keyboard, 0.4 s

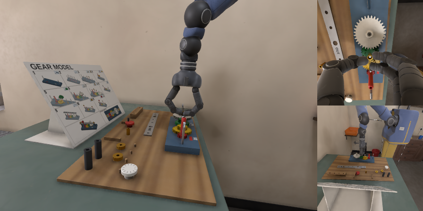R 109 179 600, 0 100 1, 98 0 -22, 4, tips 0 -15 158, 15 13 160, -15 9 158. Base. Camera 272, 1 24 97, 100 -6 0

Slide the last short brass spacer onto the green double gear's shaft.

> f5 s1 x3
